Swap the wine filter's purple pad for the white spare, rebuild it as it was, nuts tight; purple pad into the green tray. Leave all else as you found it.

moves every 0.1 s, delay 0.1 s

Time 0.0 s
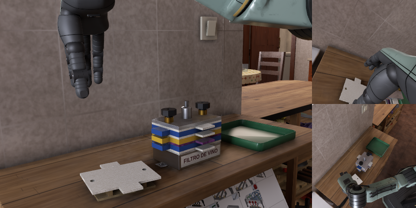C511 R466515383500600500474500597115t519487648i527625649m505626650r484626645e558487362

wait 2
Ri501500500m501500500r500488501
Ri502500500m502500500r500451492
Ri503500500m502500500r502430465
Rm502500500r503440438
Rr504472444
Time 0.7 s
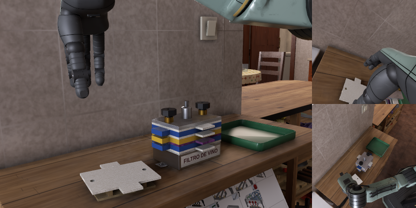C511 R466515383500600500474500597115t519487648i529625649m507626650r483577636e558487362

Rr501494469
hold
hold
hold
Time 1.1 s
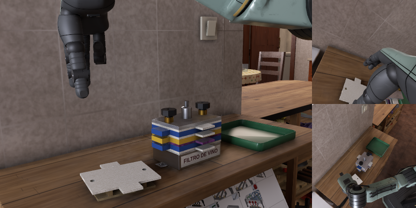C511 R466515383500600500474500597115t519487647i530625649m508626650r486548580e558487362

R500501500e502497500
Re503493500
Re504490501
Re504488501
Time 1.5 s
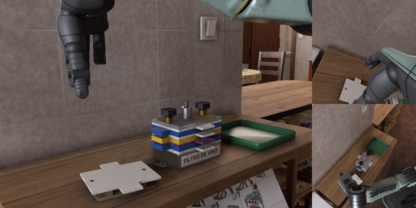C511 R466515383500600500474500597115t519487647i530625649m508626650r486548580e559485362

Re504488501
R501500500e504489501
Re503491500
R500499500
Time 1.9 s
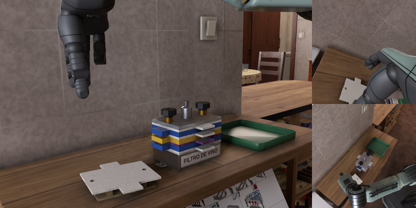C511 R466515383500600500474500597115t519487647i530625649m508626650r486548580e561479362

hold
hold
hold
hold
R507500508t500502501i500496501m500498500
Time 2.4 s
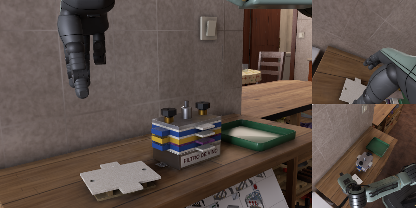C511 R466515383500600500474500597115t519487647i530625649m508626650r486548580e561479362

R514501517t500505501i500492501m500495500
R524504529500501500500t500508501i500490500m500492500
R531504538t500510501i500490500m500490500
R534505542500502500500t500510501i500490500m500489500
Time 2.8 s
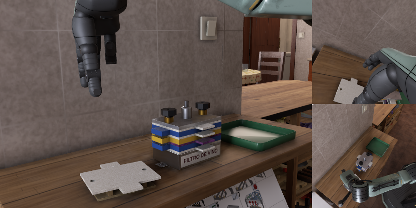C511 R472516390500600500474500597109t520491648i530617650m508621650r486548580e566484366

R534505542t500507500i500490500m500489500
R535505542500501499500t500505499i500489500m500489500
R535505542500501499500t500503498i500489500m500489500
R534505541500502499500t500506499i500489500m500489500
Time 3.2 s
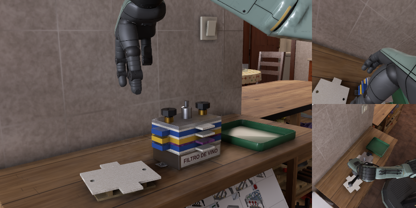C511 R488518408500600500476500597084t520502649i530604650m508607650r486548580e578494374

R532505539t500508500i500489500m500489500
R525503531501501500500t500510500i500490500m500489500
R517502521501501500500t500511500i500495500m500490500
R508501510t500511500i500496500m500495500
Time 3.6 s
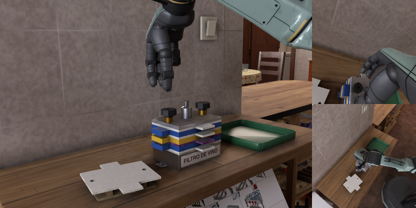C511 R502520424500600499478501598062t520510649i530590650m508593650r486548580e589500379

Rt500511500m500497500
Rt500502500i500497500m500498500r500500499
R500500500t501512498i500492499m500491498r500500497
R501501500t500501500i501500500m500499500r500500499
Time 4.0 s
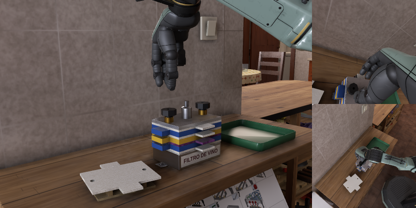C511 R504520427500600500479500598045t520522649i530585650m508586650r486548580e590501380

R501506500r500500501
R502513501t499499501
R502521501i500502500r500500501
R501526500
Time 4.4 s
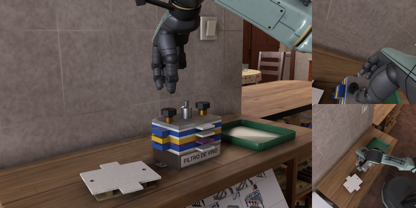C511 R505523427500600500479500598042t520524649i531585650m508585650r486548580e592501380

R500525500
R500521500
R500515500
R500510500
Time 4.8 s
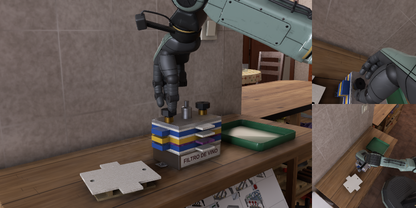C511 R505534427500600500479500598041t519526649i531586650m508586650r486548580e596503379

hold
R501501500
hold
hold
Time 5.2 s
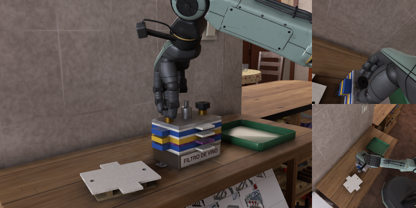C511 R505536427500600500479500598041t519526649i531586650m508586650r486548580e596503379

Rt500503500i500498500m500498500
Rt500506500i500495500m500495500
hold
Rt500505500i500495500m500495500
R500500500500499500500t500505500i500495500m500495500
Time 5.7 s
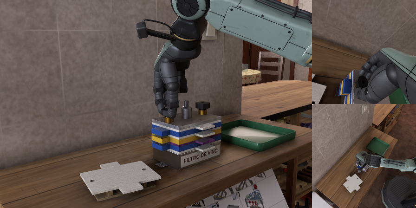C511 R505536427500600500479500598031t520531649i531582650m508582650r486548580e596503379

Rt500501500i500498500m501500500
R500500500500499500500t501513496i499494498m500494497r500500498
R500500499500497500500t502527491i498488496m500488495r500500496
R500500500500484500500t504537485i497482494m499482492
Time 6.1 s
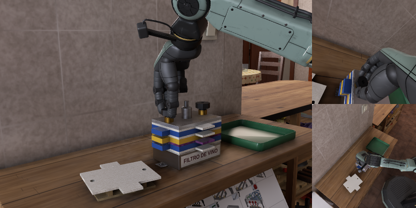C511 R505536427500600500477500597027t520534649i531580650m508580649r486548579e596504379

R500500500500471500500t504535486m499483493r500500496
R500499500500466501500t504535486i497482494m499483493r500500497
R500499501500465501500r500500497
R500499501500466500500m500483493r500501497
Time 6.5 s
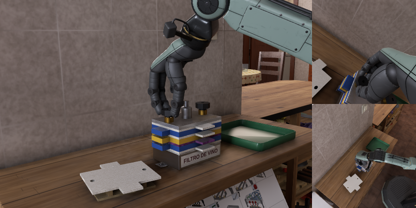C511 R505536427500600500438500579025t520535648i531579649m507579649r486548574e604506379

R500499501500467500500
R500500501499466500500t502535486r500501497
R499500500499466500500
R499499500500468501500r500501497
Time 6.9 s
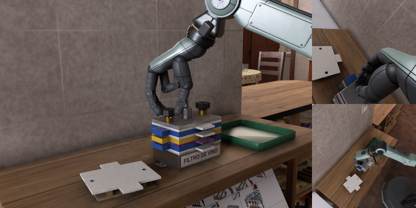C511 R505536427500600500407500537025t521535648i530579649m507579649r486550571e608507383

R499499500500480501500
R499499500500493500500
R499499500r500501499
hold
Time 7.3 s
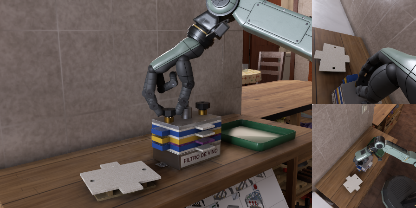C511 R506536427500600501401500514025t520535648i530579649m507579649r486551568e607506386

Rt501528490i498486496m500487495
Rt500511497i499494498m500495498
R499499500500500500500t500499500i500501500m500501500r500499501
hold
R499500501500499499500i500501500m500501500
R492501507t500501500i500501500m500501500
R484501514500501500500t500499500i500503500m500503500
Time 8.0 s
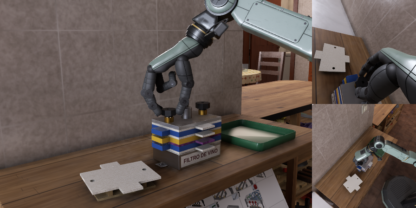C511 R504536428500600500401500512033t522529649i530581649m507580649r486550569e605505388

R479501515t498497499i500506500m500506500r500499502
R478502510m501505500r500499506
R479501500t501508498r500499507
R482499491t503510499r500499507
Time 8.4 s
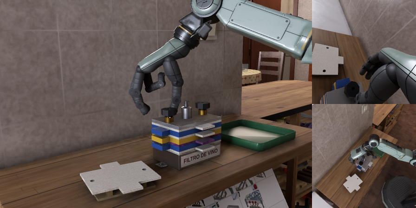C511 R497536434500600500401500513048t515519649i531586650m507586649r486549572e599503391

R489499484t507510499r500499505
R496500479t510507500
R505502479t511501501r500500502
R512502483t509495502
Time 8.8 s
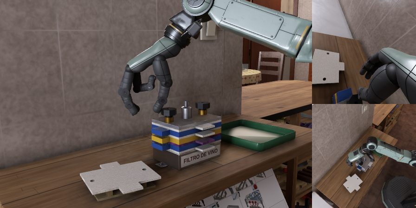C511 R493536428500600501401500513032t518535646i531587650m508586649r486548579e596502390

R518502492t505492502
R520502500t501490502
R517502508t498491501
R513502514t495491501
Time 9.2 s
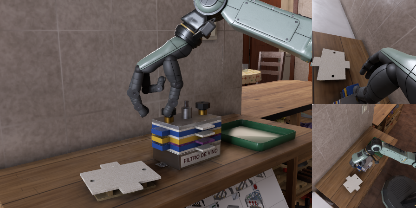C511 R500536425499600500401499513038t529529648i531587650m508586649r486548579e603505387

R505501518t492492501
R497501520t490497501
R489501517t489503500
R483500510t491508499
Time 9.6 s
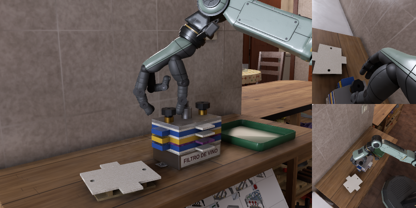C511 R501536431500600500401500514052t522515650i531587650m508586649r486548579e602504389

R481500500t495512499
R483500492t500513499
R489500485t504512499
R495500480t509509499
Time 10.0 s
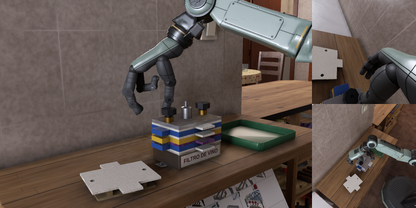C511 R494536432500600501401500513042t509525648i531587650m508586649r486548579e597502392

R504501479t511503500
R512502483t511497501
R518502491t508492502
R521502499t505489503
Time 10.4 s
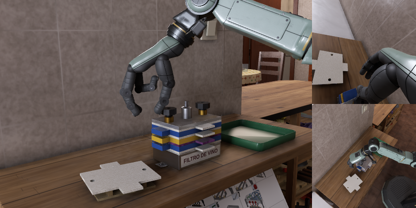C511 R495535424500600501401500513030t521537646i531587650m508586649r486548579e599503388

R518503508t500488503
R513503516t496487502
R506502519t493490501
R498501521
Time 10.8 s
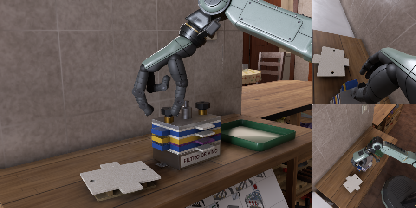C511 R502536427500600500401500514045t529522649i531587650m508586649r486548579e603505387

R489501516t490501500
R483500510t491507499
R481500500500500500500t494511499
R482500492t498514499
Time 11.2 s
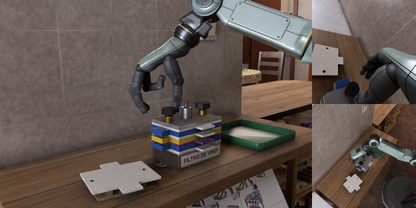C511 R497536433500600500401500514052t515515649i531587650m508586649r486548579e599503391

R488500485t504514499
R495500480t509512500
R504501479t511505500
R512502482t511498501
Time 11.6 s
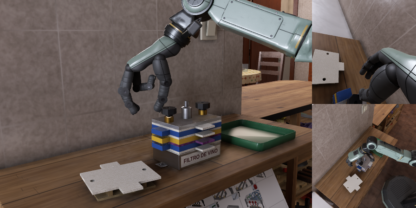C511 R493535427500600500401500513030t515537647i531587650m508586649r486548579e597502389

R518502491t509493502
R521502500t505489502
R518503508t501487502
R514503515t496487502
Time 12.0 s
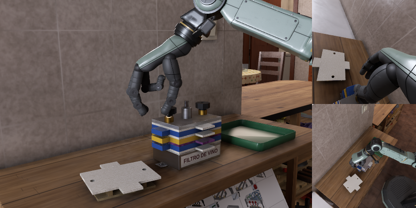C511 R500535425500600500401500513035t529532648i531587650m508586649r486548579e603505387

R506502519t492489501
R498501521t491494501
R489501516t490501500
R483500510t491506499
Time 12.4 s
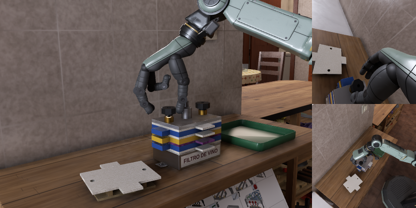C511 R501535431500600500401500514052t524515650i531587650m508586649r486548579e602504389

R481500501t493511499
R482500492t498513499
R488500484t503513499
R495500480t508511500
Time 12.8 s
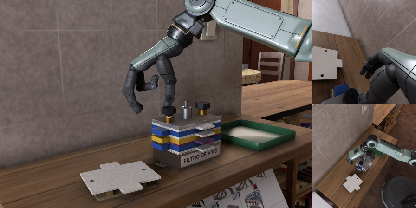C511 R494535432500600500401500513045t508523648i531587650m508586649r486548579e597501392

R504501479t512506500
R512502482t512498501
R518502491t510493502
R521503500t506489502
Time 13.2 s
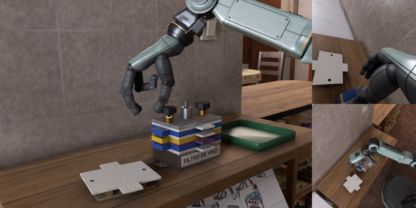C511 R496535424500600500401500513030t523537647i531587650m508586649r486548579e600504388

R518503508t501487503
R514502515t496487502
R506502519t493489502
R498502521
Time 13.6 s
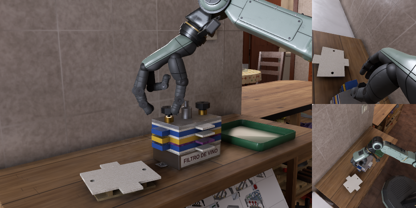C511 R502535427500600500401500514044t530523649i531587650m508586649r486548579e603505387

R489501516t490501500
R483501509t492506499
R481501499t496510499
R483500491t500510499
